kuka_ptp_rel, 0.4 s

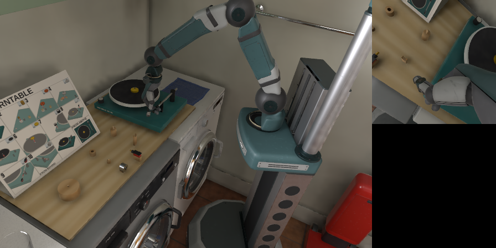R joints 14 25 107 49 20, 486 -81 997, -51 34 -79, 65 -44 -62, 0, tips 62 56 108, 20 47 121, 5 43 114. Torso joints 670. Base. Camera 427 886 1678, -5 -80 -60, -100 0 9

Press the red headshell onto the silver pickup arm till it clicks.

PTP_REL {A1 -7.34, A2 2.15, A3 -2.81, A4 0.39, A5 -31.76}
